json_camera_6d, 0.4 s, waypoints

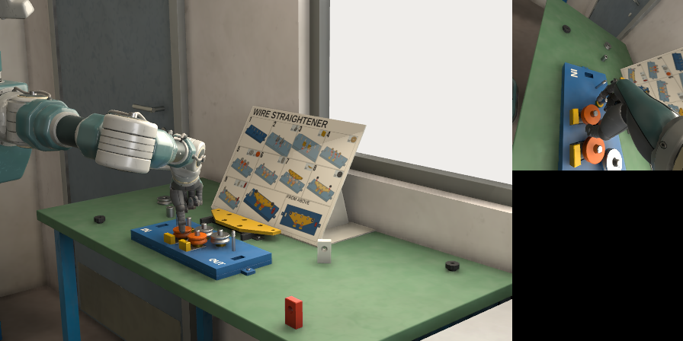R -178 124 1800, 3 97 26, -15 -25 96, 36, tips 15 12 124, 15 82 126, 7 44 73, -10 40 63, -21 39 59. Base. Camera 602, -2 -97 -23
{"arm": {"position": [-0.178, 0.124, 1.800], "rotation": [-0.989, 0.071, -0.133, -0.147, -0.252, 0.957], "gripper": 0.036, "thumb": [0.015, 0.012, 0.124], "index": [0.015, 0.082, 0.126], "middle": [0.007, 0.044, 0.073], "ring": [-0.010, 0.040, 0.063], "little": [-0.021, 0.039, 0.059]}, "base": [0.000, 0.000, 0.000]}

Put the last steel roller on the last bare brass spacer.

{"arm": {"position": [-0.196, 0.059, 1.864], "rotation": [-0.986, 0.074, -0.149, -0.163, -0.244, 0.956], "gripper": 0.036, "thumb": [0.015, 0.011, 0.124], "index": [0.015, 0.081, 0.126], "middle": [0.006, 0.044, 0.074], "ring": [-0.010, 0.040, 0.065], "little": [-0.021, 0.040, 0.059]}, "base": [0.000, 0.000, 0.000]}
